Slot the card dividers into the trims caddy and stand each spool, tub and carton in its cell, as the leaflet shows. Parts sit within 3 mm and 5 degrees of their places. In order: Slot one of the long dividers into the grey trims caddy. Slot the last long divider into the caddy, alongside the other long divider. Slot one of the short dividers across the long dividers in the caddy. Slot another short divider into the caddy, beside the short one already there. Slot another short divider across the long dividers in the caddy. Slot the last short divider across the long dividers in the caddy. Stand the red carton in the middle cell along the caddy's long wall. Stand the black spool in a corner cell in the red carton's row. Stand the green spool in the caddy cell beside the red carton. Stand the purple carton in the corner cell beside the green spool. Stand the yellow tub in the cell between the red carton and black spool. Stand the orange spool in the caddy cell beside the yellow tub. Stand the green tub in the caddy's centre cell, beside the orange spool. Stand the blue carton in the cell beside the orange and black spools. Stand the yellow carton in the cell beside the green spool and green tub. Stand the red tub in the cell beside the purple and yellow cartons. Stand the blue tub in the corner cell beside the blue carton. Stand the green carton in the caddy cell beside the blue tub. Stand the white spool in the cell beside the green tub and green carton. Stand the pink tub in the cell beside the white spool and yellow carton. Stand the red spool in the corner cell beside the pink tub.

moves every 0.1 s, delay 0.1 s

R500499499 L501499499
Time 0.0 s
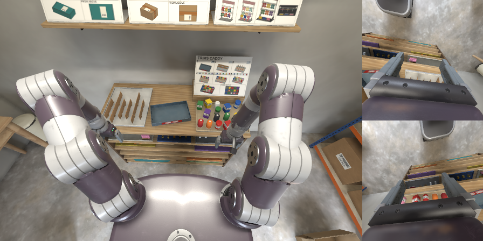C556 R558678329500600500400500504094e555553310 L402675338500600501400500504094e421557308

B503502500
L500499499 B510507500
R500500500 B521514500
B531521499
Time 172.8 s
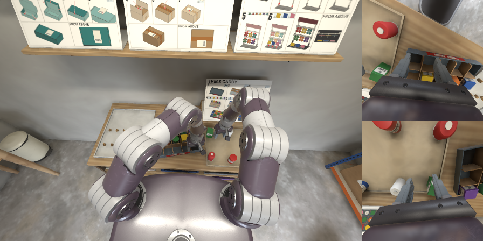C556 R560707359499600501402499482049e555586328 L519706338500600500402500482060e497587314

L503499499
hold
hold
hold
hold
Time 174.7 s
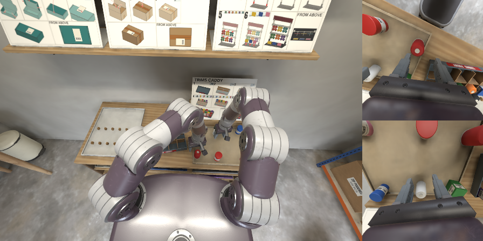C556 R560707359499600501402499483049e559586327 L520706338500600500402500483060e501587313

B493441498
B493445498
B494452499
B495463500
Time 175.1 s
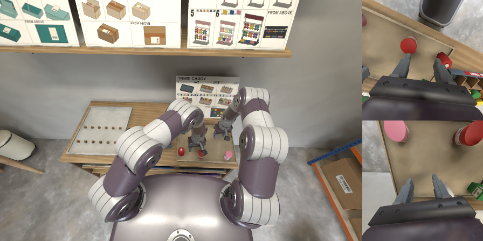C556 R559707359499600501402499483049e556586327 L519706338500600500402500483060e499587313

B497473499
B498486499
hold
hold
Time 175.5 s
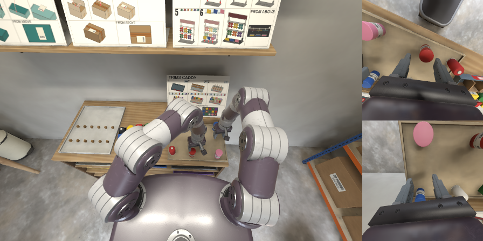C556 R558707359499600501402499483049e553586328 L518706338500600500402500482060e495587314

hold
hold
hold
hold
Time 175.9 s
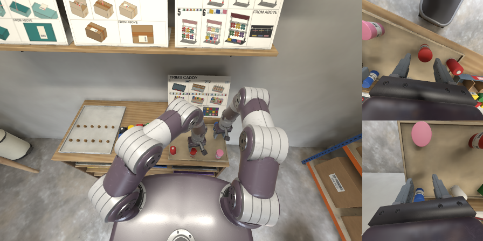C556 R560707359499600501402499483049e556586328 L520706338500600500402500482060e498587313

hold
hold
hold
hold
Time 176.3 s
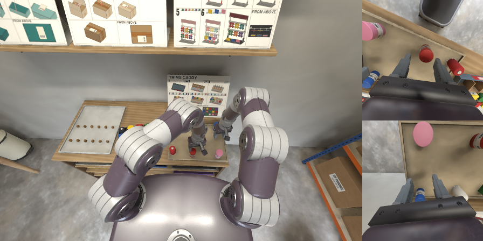C556 R560707359499600501402499483049e555586328 L519706338500600500402500483060e498587314

hold
hold
hold
hold
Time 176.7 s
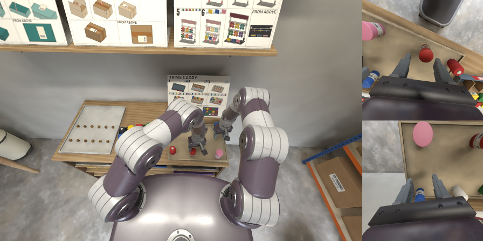C556 R560707359499600501402499483049e555586328 L519706338500600500402500483060e497587314

L495505499
L492512500500499500500
L492517500
L494520499
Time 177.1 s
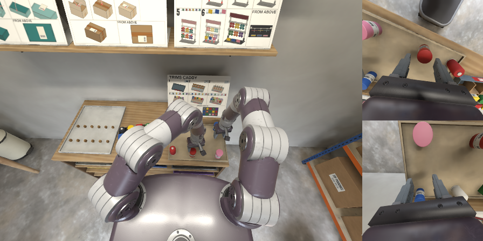C556 R560707359499600501402499483049e555586328 L517711338500600500402500482060e497591315

L496519499
L498516499
L499509499
hold
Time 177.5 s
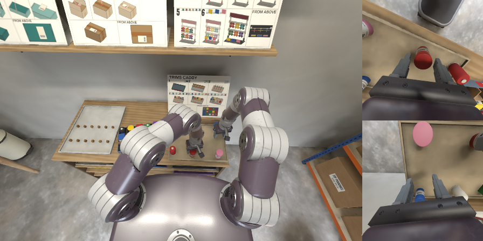C556 R560707359499600501402499483049e555586328 L517718338500600500402500482060e498597316

hold
L499499499500500499473
hold
L499500499
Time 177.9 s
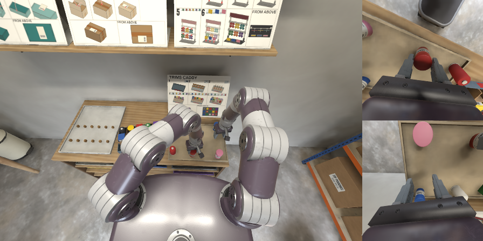C556 R560707359499600501402499483049e555586328 L517718338500600500402500482044e498597316

hold
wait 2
L499494499
L499486499
L499473499
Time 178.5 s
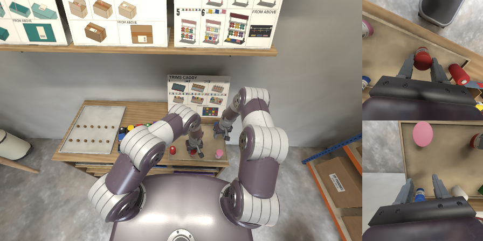C556 R560707359499600501402499483049e555586328 L517716338501600500402501482044e497596316

L499463499
L499459499500500501500
L498462500
L493473503
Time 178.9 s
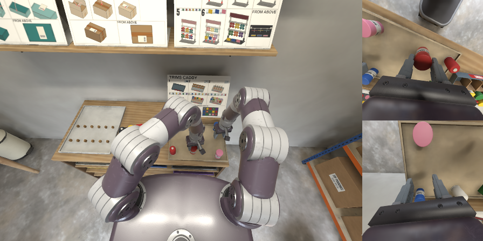C556 R560707359499600501402499483049e555586328 L516700338500600500402500482044e495581313

L486483508
L475492514
L465497520
L456499525
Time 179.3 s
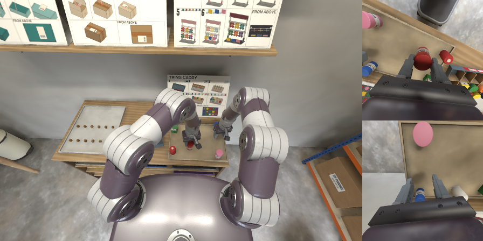C556 R560707359499600501402499483049e555586328 L507696344500600499402500482044e488577316

L452499527
L451499528
L451499528
L450499529
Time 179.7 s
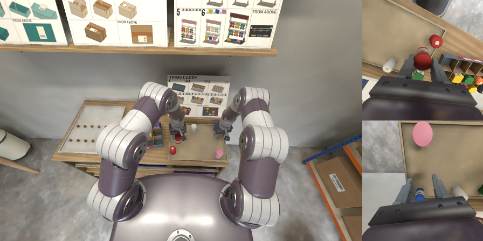C556 R560707358499600501402499483049e555586328 L487696356500600499402500482044e475578324

L451499529
L451499529501500500500
L451499528
L455499526
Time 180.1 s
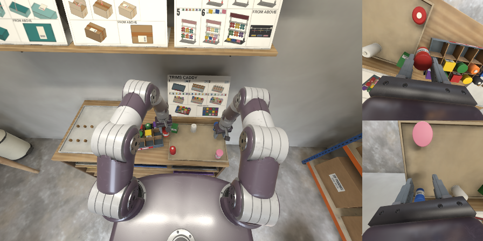C556 R560707358499600501402499483049e555586328 L467696368501600500402501482044e461580329

L462499522
L472499516
L483499509
L492499504
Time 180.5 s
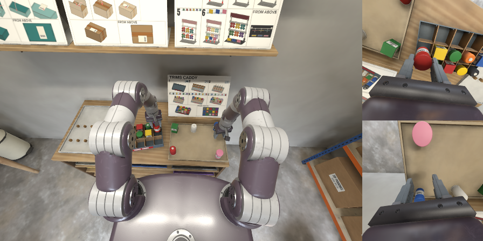C556 R560707358499600501402499483049e556586327 L455696375501600500402501482044e453584332

hold
hold
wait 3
L501499499
hold
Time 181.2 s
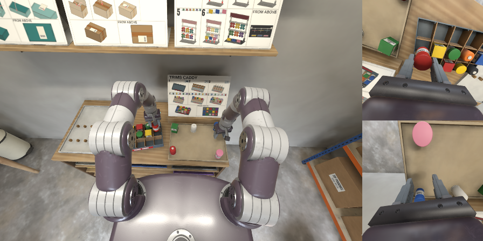C556 R560707358499600501402499483049e556586328 L454696376500600500402500482044e453584332

hold
hold
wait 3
L500501498499500500500
L501505497
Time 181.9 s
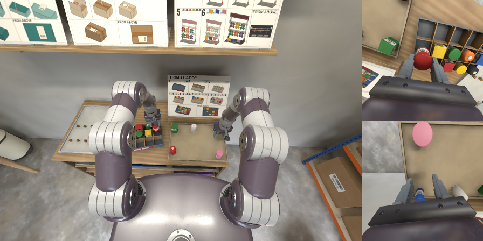C556 R560707358499600501402499483049e556586328 L454696376500600500402500482044e453584332

L501511497
L500516497
L500523498
L500528499
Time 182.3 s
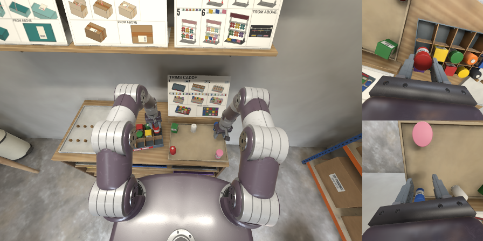C556 R560707358499600501402499483049e556586328 L454703375500600499402500482044e453590334

L500530499
L500528499
L500520499
L500511499
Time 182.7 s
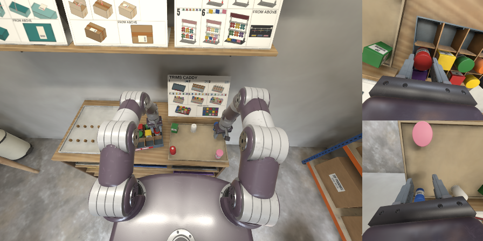C556 R560707358499600501402499483049e556586327 L454715375500600499402500482044e453600336

L500507499
L500505499
hold
L500501499500500499510
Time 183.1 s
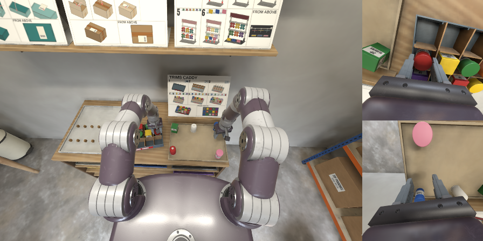C556 R560707358499600501402499483049e556586328 L454718375500600499402500482044e453602336

L500501499500500499507
L499500499500500500500
hold
hold
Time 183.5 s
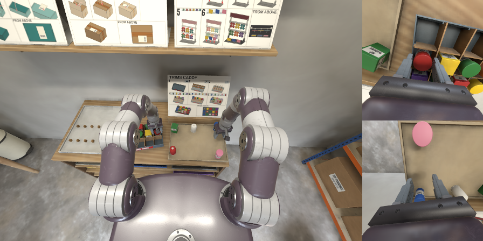C556 R560707358499600501402499483049e556586328 L454718375501600499402500482051e453603336

hold
R501499506500500500511 L500493499
R502499516 L500486499
R503499530 L501477499
R504499542500499500500 L504473500500501500509
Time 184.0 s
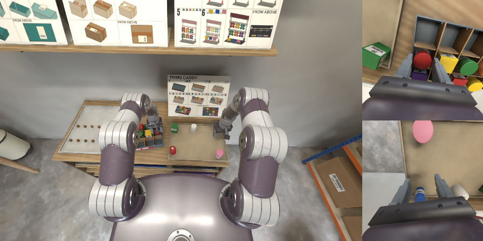C556 R561707363499600500402499483060e556589330 L454714375501600499402501482051e453598336

R505498549 L514478504500505500500
R505498548500499500500 L526487507499510500500
R504499537 L539494512500514500500
R502499523 L547498514500517500500
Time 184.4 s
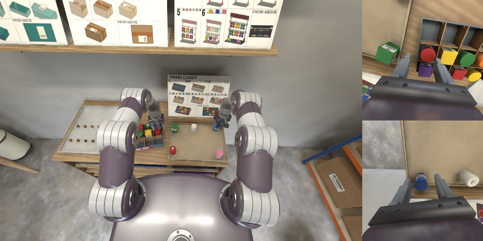C556 R563707383499600499402499482060e556601334 L462707378500600499400500491060e460595335

R501499511 L550499514500519500500
L547499513501518500500
L536499510501513499500
L524499506500509499500
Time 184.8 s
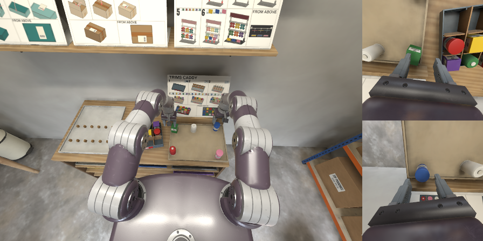C556 R563707387499600500402499482060e556604335 L482706384499600500401500517060e470601335

L511499503
hold
L499499499501500500500
L499499499
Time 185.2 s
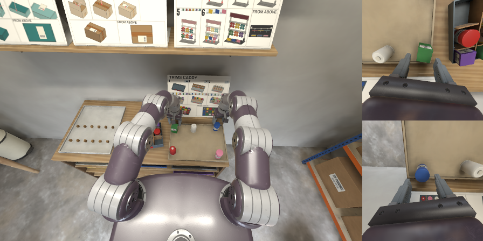C556 R563707387499600500402499482060e556604335 L486706385500600499402500522060e472602335

hold
hold
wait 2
L498499498
hold
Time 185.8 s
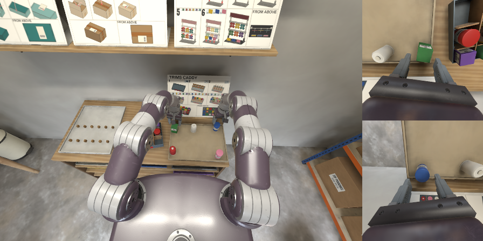C556 R563707387499600500402499482060e556604335 L486706385500600500402500522060e472602335

hold
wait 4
R500504499 L498505500
R500511499500500499500 L497511500
R500518499 L496517500500499499500
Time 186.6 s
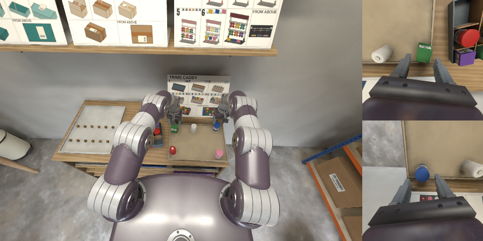C556 R563709387499600500402499482060e556606335 L486708386500600500402500522060e472605336

R500521500 L497519500
R500519500 L498519500
R500515499 L499515499
R499507499 L500508499
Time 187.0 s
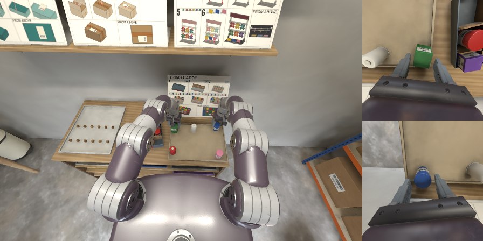C556 R564717387500600499402500482060e556615335 L485716386500600499402501521060e471612336

R499501499
hold
R500499498500500500473 L499499498500500500473
R500499499
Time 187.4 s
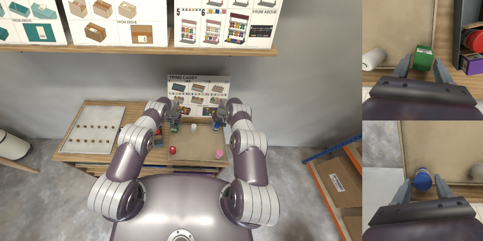C556 R563719387500600500402500482060e556615335 L485717386500600500402501521060e471613336

hold
hold
R499499499
hold
hold
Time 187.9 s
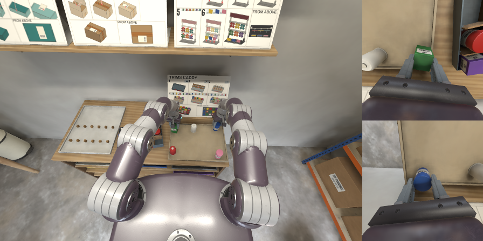C556 R564719387500600499402500482043e555615335 L485717386500600500402500521043e471613336

R499493499 L499494499
R499486499 L499486499
R499473499 L499473499
R499463498 L499463499
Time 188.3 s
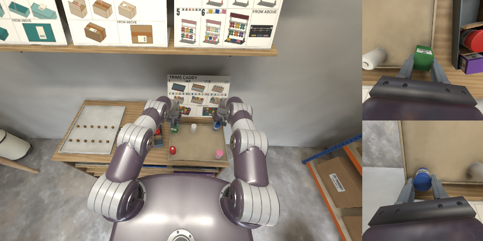C556 R563715387500600500402500482043e555610335 L485714386501600500402501521043e471608335

R499458498 L499459498
R498461497 L498461498
R493471496 L494471497500499500500
R486482494 L487482494500498500500
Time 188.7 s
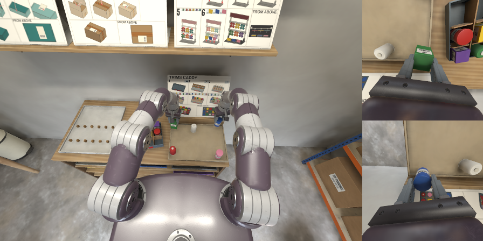C556 R563700387500600500402500482043e555596334 L485698386501600500402501521043e470594334

R475492489 L476492488500497500500
R464497485 L465495483500495500500
R454498481 L455498479499493500500
R449498479500500500500 L451498476499492501500
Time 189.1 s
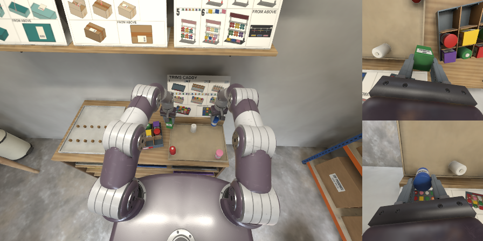C556 R551697383500600500402500482043e546590332 L473696380501600501401501515043e462586332

R447499478 L449499475500492501500
R447499478 L449499475500492500500
R447499478 L449499476499492500500
R447500478 L449498476499492501500
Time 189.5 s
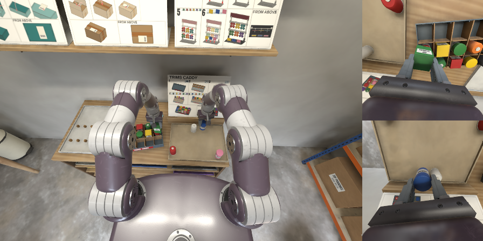C556 R530697375501600500402501482043e533585329 L452696371501600500400501504043e450581330

R447499479 L449498476500493501500
R448499479 L449499476500493501500
R448499479 L450499476499492501500
R447500478 L450499476499492501500
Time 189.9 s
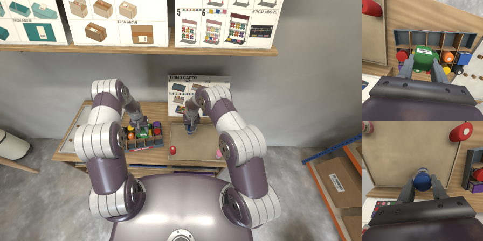C556 R511697367501600500402501482043e523584326 L434695363501600500400501494043e440578327

R448499479 L455499479500493501500
R448499479 L462499482500494501500
R448499479 L473499487500496501500
R448499479 L484498491500497501500
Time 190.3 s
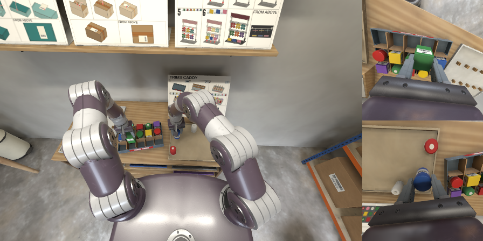C556 R486697358501600500402501482043e507586319 L413696354501600500401501483043e426577322

R448499479 L493498495
R449499479
R454499481
R461499483
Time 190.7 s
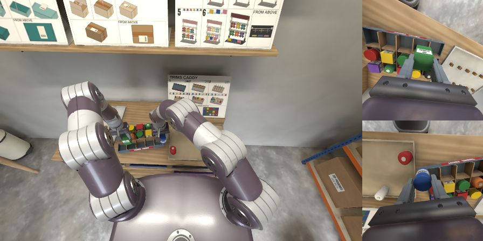C556 R464697350501600500402501482043e495590312 L410696352500600500402500481043e425577321

R472499488
R483499492
R492498496
R498499498
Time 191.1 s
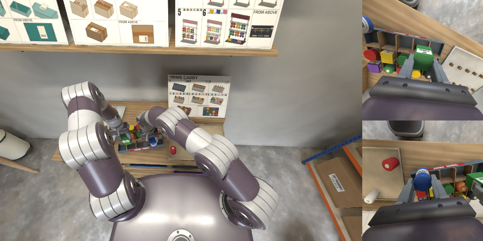C556 R454697346501600500402501482043e491593309 L411696352500600500402500481043e425577321

hold
hold
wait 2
R502499499
R503499499 L502498499
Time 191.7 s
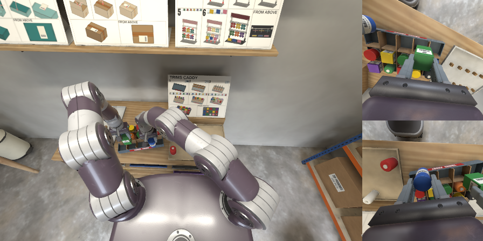C556 R453697346500600500402500482043e491593309 L410696352500600500402500481043e425577321

hold
hold
R502499499 L501499499
hold
B500502500
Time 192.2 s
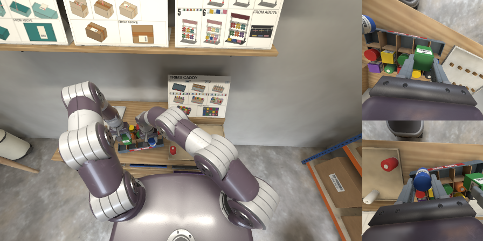C556 R454697346500600500402500482043e491592310 L411696352500600500402500481043e425577321

R501498499 B500509500
B500521500
B500533500
L496500499500500499500 B500543500
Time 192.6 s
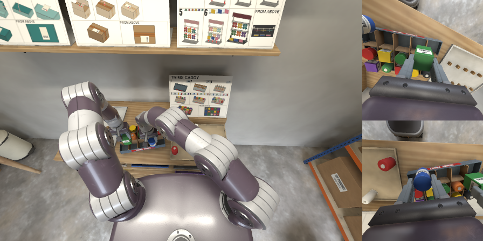C556 R452697346500600500402500482043e488592310 L409695352499600500402499481043e422577321

B500551501
B499557501
B499558501
B500557500
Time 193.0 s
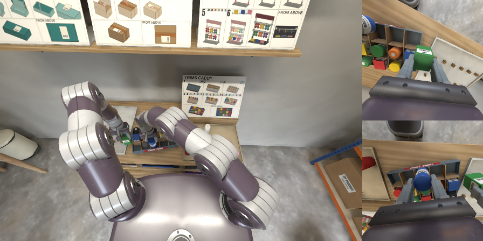C556 R454697346501600500402501482043e494593309 L411696352500600500402500481043e428577321

B500553500
B500546500
B500537501
B500526501
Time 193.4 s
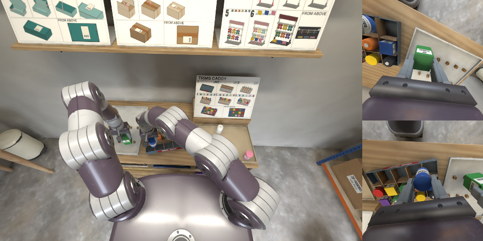C556 R455697346501600500402501482043e493592309 L412696352501600500402501481043e427576321

B500513500
hold
L504498499
hold
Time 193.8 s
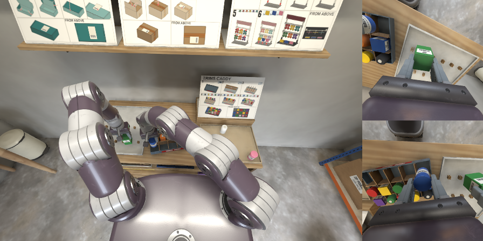C556 R454697346500600500402500482043e492592310 L411695352500600500402500481043e425576321

hold
hold
hold
hold
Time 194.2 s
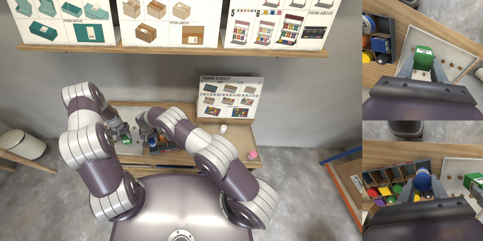C556 R454697346501600500402501482043e491592309 L411696352500600500402500481043e425577321

hold
hold
hold
hold
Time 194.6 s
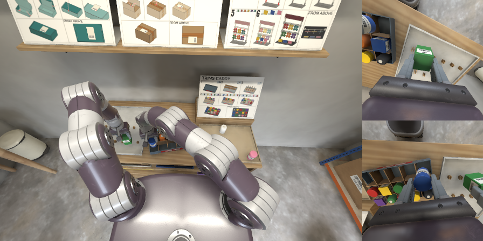C556 R454697346500600500402500482043e491592310 L411696352500600500402500481043e425577321

hold
hold
hold
hold
hold
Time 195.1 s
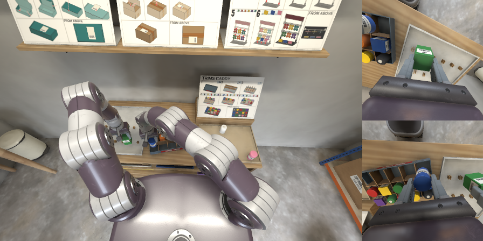C556 R454697346500600500402500482043e491592310 L411696352500600500402500481043e425577321

hold
R500501500 L501499501
R499504501499500500500 L501498504
R499509501
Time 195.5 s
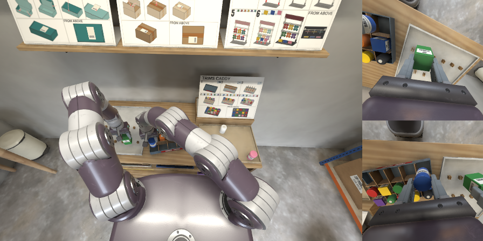C556 R454698346501600500402501482043e491593310 L411696353500600500402500481043e425577322

R500515501
R500522500 L501499499
R500528499
R501530498
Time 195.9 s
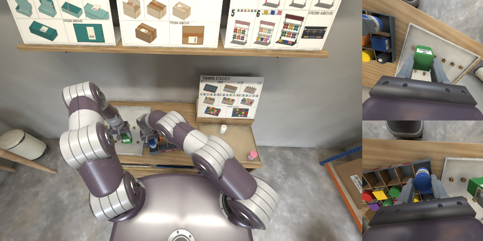C556 R453707347501600499402501482043e490603311 L411696354500600500402500481043e425577322

R501528499
R501520499
R501512499
R501507499
